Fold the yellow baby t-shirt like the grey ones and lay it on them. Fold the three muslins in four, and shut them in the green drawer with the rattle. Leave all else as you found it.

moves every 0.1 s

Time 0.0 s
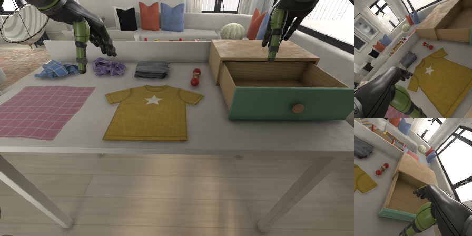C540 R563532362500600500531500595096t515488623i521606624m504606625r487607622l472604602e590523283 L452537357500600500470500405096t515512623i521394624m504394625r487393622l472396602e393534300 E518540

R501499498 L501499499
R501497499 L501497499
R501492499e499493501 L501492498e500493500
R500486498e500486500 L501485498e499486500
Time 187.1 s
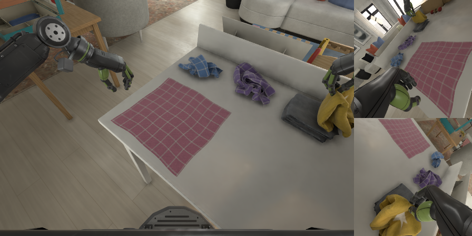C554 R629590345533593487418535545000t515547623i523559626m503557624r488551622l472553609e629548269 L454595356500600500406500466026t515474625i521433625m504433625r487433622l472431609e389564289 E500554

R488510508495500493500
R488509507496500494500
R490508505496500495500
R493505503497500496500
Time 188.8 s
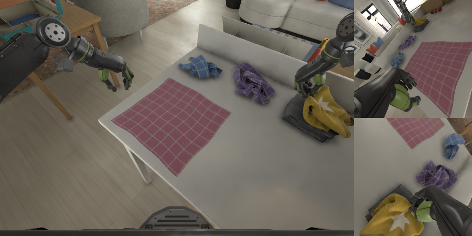C554 R619603352552581473430558542000t515547623i523559626m503557624r488551622l472553609e621551284 L454595356500600500406500466026t515474625i521433625m504433625r487433622l472431609e389564289 E500554

R492512504497501495500
R492512504497501495500
R492512504497500495500
R493512504497500496500
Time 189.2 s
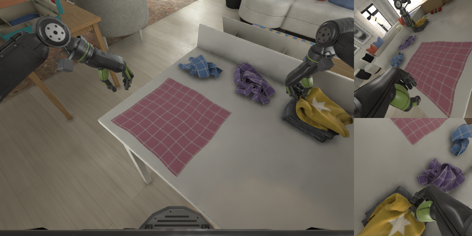C554 R617608354557576469435565540000t515547623i523559626m503557624r488551622l472553609e617553289 L454595356500600500406500466026t515474625i521433625m504433625r487433622l472431609e389564289 E500554

R493513504497500496500
R494513503497500496500
R495511502497500497500e490500509
R497507501498500498500e492500508
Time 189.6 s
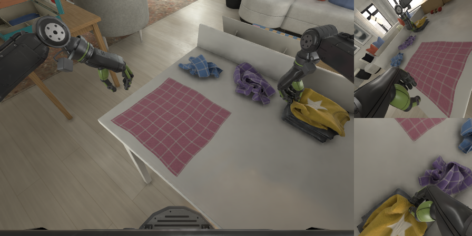C554 R615613356561571465439570537000t515547623i523559626m503557624r488551622l472553609e613554293 L454595356500600500406500466026t515474625i521433625m504433625r487433622l472431609e390564289 E500554

R498503500
hold
hold
hold
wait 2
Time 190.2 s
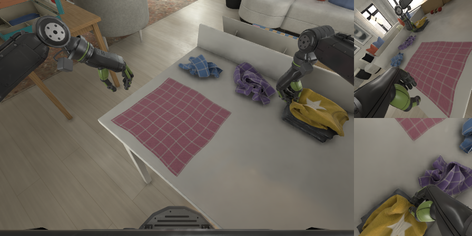C554 R614614356561571465439570536000t515547623i523559626m503557624r488551622l472553609e612554294 L454595356500600500406500466026t515474625i521433625m504433625r487433622l472431609e390564289 E500554

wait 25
Ri496473487
R499499499t505532480i496476489m501492497r499502500l500502500
R499498500t502511493i497489495m501499499r499508500l499506500
R497497501t500488501i498502498m501507501r500508499l500513500
R496496502t499481502i498507499m501509501r500511500l500510500
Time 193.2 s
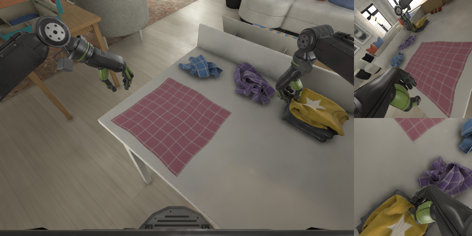C554 R613613357561571465439570536005t515541623i521560625m504561624r487559621l472562609e612554295 L454595356500600500406500466026t515474625i521433625m504433625r487433622l472431609e389564289 E500554

R496495502t500479502i499508500m501509501r500509500l500508500
R496494502t500487501m500504500l501505500
R496495502t500496500i500502500m500501500
R496495502t500501500
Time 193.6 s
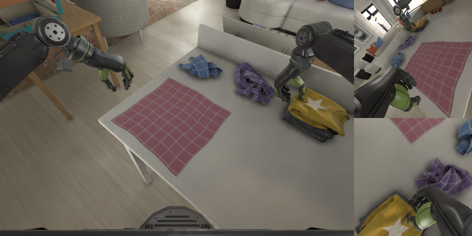C554 R612612358561571465439570536027t515525624i521567625m504567625r487567621l473569609e610554296 L454595356500600500406500466026t515474625i521433625m504433625r487433622l472431609e390564289 E500554

R497496501
R497497500
Rt500501500
R499498499
hold
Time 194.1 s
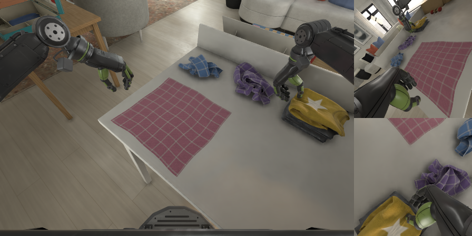C554 R611611359561571465439570536025t515527624i521567625m504567625r487567621l473569609e610553296 L454595356500600500406500466026t515474625i521433625m504433625r487433622l472431609e390564289 E500554

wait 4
R500498499
hold
hold
hold
R499493498502502502500
R499485498504504505500
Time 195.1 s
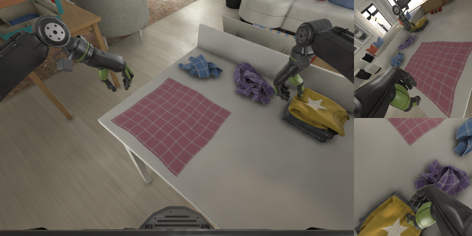C554 R611611359561571465439570537025t515527624i521567625m504567625r487567621l473569609e610553296 L454595356500600500406500466026t515474625i521433625m504433625r487433622l472431609e390564289 E500554

R499476498506506508500
R498472497507508511500
R497474495508510512500
R497479495508511510500
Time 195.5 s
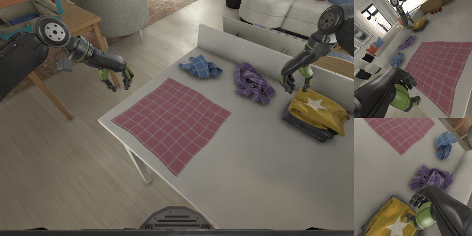C554 R609600358544583467434555552025t515527624i521567625m504567625r487567621l473569609e616550290 L454595356500600500406500466026t515474625i521433625m504433625r487433622l472431609e389564289 E500554

R498484495507512507500
R498487494507514504500
R498488493507515503500
R498489492507515502500
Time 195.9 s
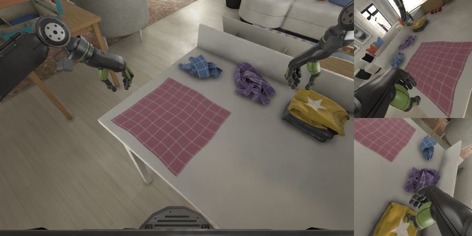C554 R608595356532589469441545567025t515527624i521567625m504567625r487567621l473569609e622550283 L454595356500600500406500466026t515474625i521433625m504433625r487433622l472431609e389564289 E500554

R499489492507515502500e512495482
R499489491508515502500
R500490490508515503500
R500491490507515503500
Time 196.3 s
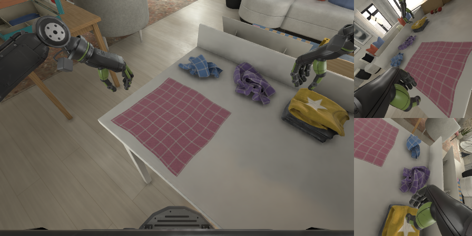C554 R608591353521594474459533585025t515527624i521567625m504567625r487567621l473569609e627548274 L454595356500600500406500466026t515474625i521433625m504433625r487433622l472431609e389564289 E500554

R500492489507515502500
R501492489507515502500
R501492488507515503500
R501493487507515503500
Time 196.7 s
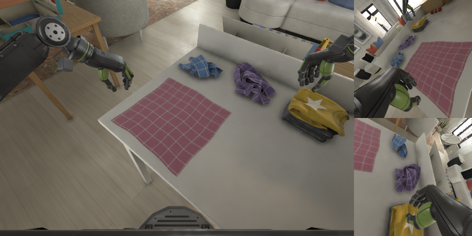C554 R608588349513597480479522595025t515527624i521567625m504567625r487567621l473569609e631548265 L454595356500600500406500466026t515474625i521433625m504433625r487433622l472431609e389564289 E500554

R502494486507515502500
R503494485507515502500
R503495484507515502500
R503496484507515503500
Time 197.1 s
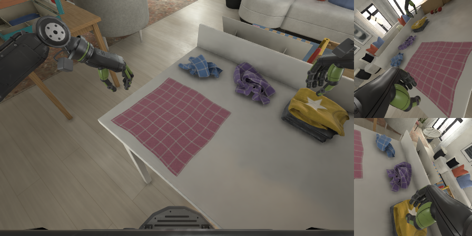C554 R609586344507599487498513599025t515527624i521567625m504567625r487567621l473569609e634548255 L454595356500600500406500466026t515474625i521433625m504433625r487433622l472431609e389564289 E500554

R503496483507515503500
R503497483507515502500
R502498486506512502500
R502499489504508501500
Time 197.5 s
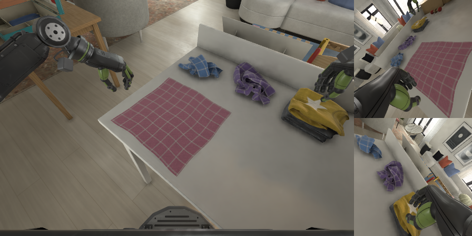C554 R610585337501600498522502598025t515527624i521567625m504567625r487567621l473569609e636547245 L454595356500600500406500466026t515474625i521433625m504433625r487433622l472431609e390564290 E500554

R501499494502504501500
hold
hold
hold
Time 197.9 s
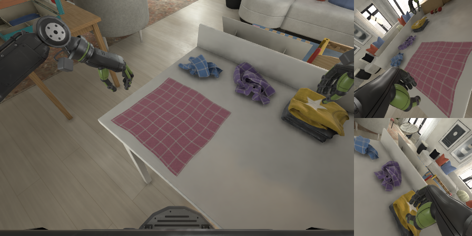C554 R610585336500600500525500597025t515527624i521567625m504567625r487567621l473569609e636547243 L454595356500600500406500466026t515474625i521433625m504433625r487433622l472431609e390564290 E500554

Rt515505500i500511501m500505502r500501500
Rt538523492i502536498m499522505r500512502l498504500
Rt549542478i504559485m499555498r497542499l495515499
Rt535555462i504557475m500567484r496558490l490537490
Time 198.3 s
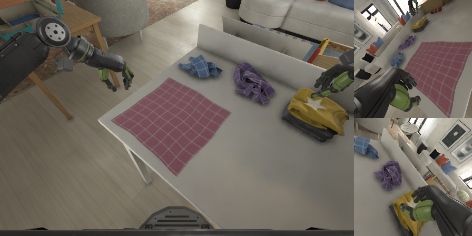C554 R610585336500600500525500597036t554548617i523604623m503594630r486584624l470575609e636547243 L454595356500600500406500466026t515474625i521433625m504433625r487433622l472431609e390564290 E500554

Rt502556456i503536477m501553478r496560474l490544480
Rt491536471i502516486l493534479
Rt492516486i501507493m501511491
Rt494505497m500508492r500505495l499506493
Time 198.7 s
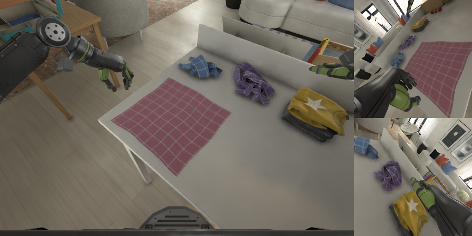C554 R610585336500600500525500597028t561602575i527641599m504647608r482643599l460620588e636547243 L454595356500600500406500466026t515474625i521433625m504433625r487433622l472431609e390564290 E500554

R500499499500501499500t495502500i500503498
R502502501502502498500
R504506503505503498500l500501499
R507510506509505496500
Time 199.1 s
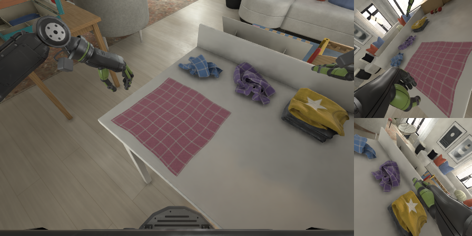C554 R611586337502600502527498596030t556604575i527644597m504653602r482645597l460622585e636547242 L454595356500600500406500466026t515474625i521433625m504433625r487433622l472431609e390564290 E500554

R509514508512507495500
R509517508513507495500
R508518507513507495500
R507519507512507495500
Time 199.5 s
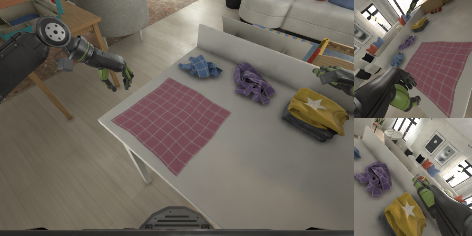C554 R616594341511597520537477590030t556604575i527644597m504653602r482645597l460623585e636547240 L454595356500600500406500466026t515474625i521433625m504433625r487433622l472431609e390564290 E500554

R506520506512507494500
R506522506513507494500
R505523505513507495500
R504523504513507495500
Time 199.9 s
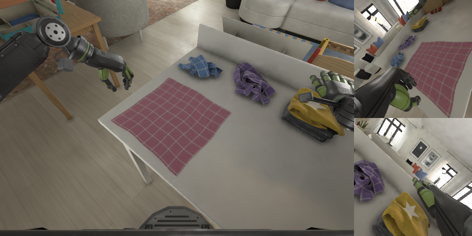C554 R619604345521591536543458580030t556604575i527644597m504653602r482645597l460623585e636550244 L454595356500600500406500466026t515474625i521433625m504433625r487433622l472431609e390564290 E500554

R503523504512506495500
R502524504508504497500
R502526503
R503527503
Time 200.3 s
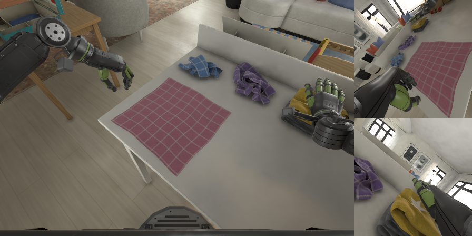C554 R621615347528585545545447572030t556604575i527644597m504653602r482645597l460623585e635554250 L454595356500600500406500466026t515474625i521433625m504433625r487433622l472431609e390564290 E500554

R503528502e497507514
R501523502
R501515501
R500509499
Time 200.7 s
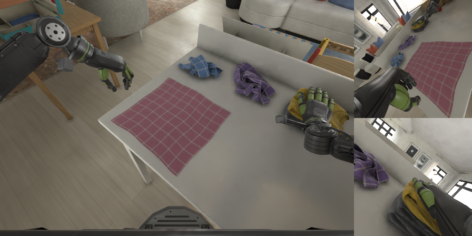C554 R622625348528585545545447572030t556604575i527644597m504653602r482645597l460623585e634557255 L454595356500600500406500466026t515474625i521433625m504433625r487433622l472431609e389564290 E500554

hold
hold
hold
R500501499
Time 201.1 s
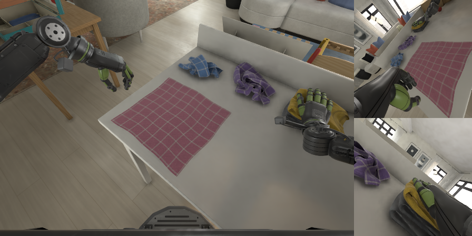C554 R622626348528585545545447572030t556604575i527644597m504653602r482645597l460623585e634558255 L454595356500600500406500466026t515474625i521433625m504433625r487433622l472431609e390564290 E500554

R500505499
R499508499500499500500
R499509500
R500507500
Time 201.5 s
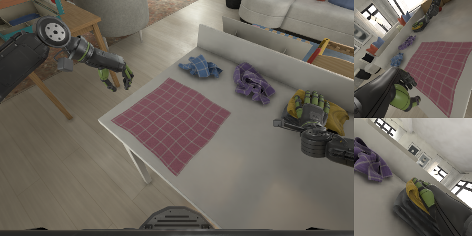C554 R622630348528585545545447572030t556604575i527644597m504653602r482645597l460623585e633559256 L454595356500600500406500466026t515474625i521433625m504433625r487433622l472431609e390564290 E500554

R500502499
hold
R499502499
Rt500501500
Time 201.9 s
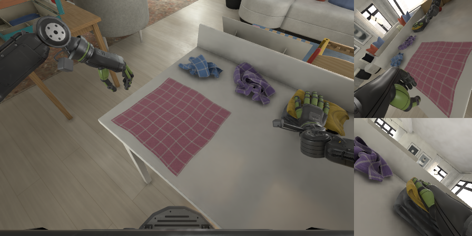C554 R622630348528585545545447572030t556604575i527644597m504653602r482645597l460623584e633559257 L454595356500600500406500466026t515474625i521433625m504433625r487433622l472431609e390564290 E500554

R500502499l500499501
R500503499
Rt497501500r500499500
Rt501500500
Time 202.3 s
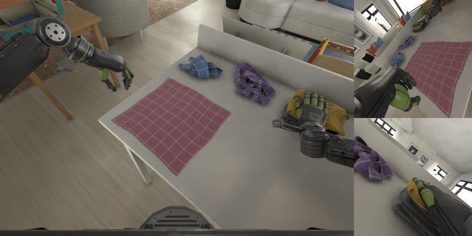C554 R622630349528585545545447572029t554605574i527644597m504653602r482645597l460623585e633560257 L454595356500600500406500466026t515474625i521433625m504433625r487433622l472431609e390564290 E500554

R500503499t501500500
Rl501499501
R499503499
Rt501499501
R500504499
Rt501499501
hold
Rl500500502
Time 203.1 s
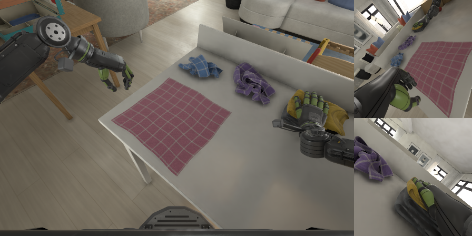C554 R622631349528585545545447572030t556604574i527644597m504653602r482645597l461623585e633560257 L454595356500600500406500466026t515474625i521433625m504433625r487433622l472431609e390564290 E500554

hold
Rt500499500
Rr500500501l500499502
hold
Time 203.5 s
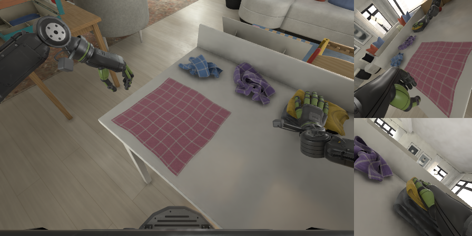C554 R623631349528585545545447572030t554604574i527644597m504653602r482645597l460623585e633560257 L454595356500600500406500466026t515474625i521433625m504433625r487433622l472431609e390564290 E500554

Rt502500500l499499501
Rt501500500
Rt501500500l500499501
hold
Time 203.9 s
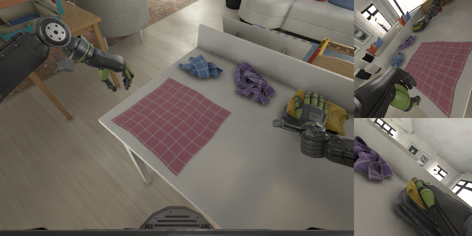C554 R623631349527585545545447572029t555604574i527644597m504653602r482645597l460622587e633560257 L454595356500600500406500466026t515474625i521433625m504433625r487433622l472431609e390564290 E500554

hold
Rt501499501
hold
Rl500501498
R499500499l500501498
R499491498l499504493
R501481497l499504492
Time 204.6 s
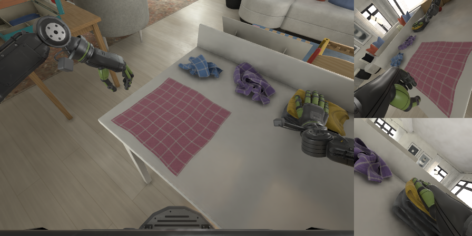C554 R622629348527585545545447572030t556604575i527644597m504653602r482645598l460621588e633559256 L454595356500600500406500466026t515474625i521433625m504433625r487433622l472431609e390564290 E500554

R504472495500500499500l499504492
R507473492l500500499
R514484487500499499500t500501500
R520494482l500500501
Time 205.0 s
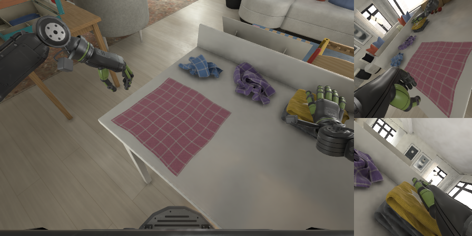C554 R627620344528585545544447573030t556603575i527644597m504653602r482645598l460624583e635554249 L454595356500600500406500466026t515474625i521433625m504433625r487433622l472431609e390564290 E500554

R525498479l500499502
R524503480t501500500
R517512485t500500499
R508520491t501500500
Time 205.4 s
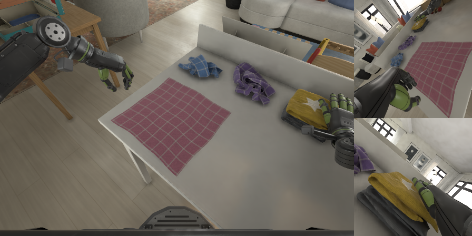C554 R636624337528585545544447573030t558603574i527644597m504653602r482645598l460623585e636550241 L454595356500600500406500466026t515474625i521433625m504433625r487433622l472431609e389564290 E500554

R503522496t497501500
R501518498t494502500
R500508498t495502500
R499502498t496502500
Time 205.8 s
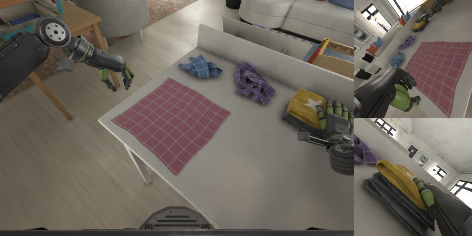C554 R637629336528585545544447573029t553605574i527644597m504653602r482645598l460623585e636553244 L454595356500600500406500466026t515474625i521433625m504433625r487433622l472431609e390564290 E500554

hold
Rt500499500
Rt502499500
Rt504498500
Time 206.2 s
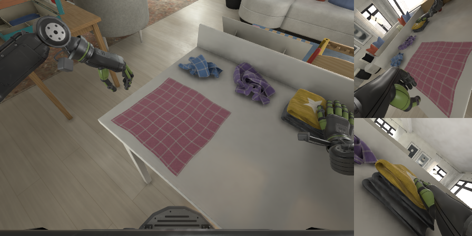C554 R637630336528585545544447573029t552605574i527644597m504653602r482645598l460623585e636553244 L454595356500600500406500466026t515474625i521433625m504433625r487433622l472431609e390564290 E500554

R499502499500501500500t506497501
R499503500t505498501
R499503500t505498501
hold
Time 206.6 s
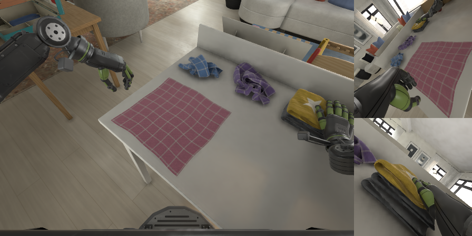C554 R637630337528585545545447572031t558603575i527644597m504653602r482645598l460623585e636553244 L454595356500600500406500466026t515474625i521433625m504433625r487433622l472431609e390564290 E500554

hold
Rt500499500
Rt499500500
hold
Rt501500500
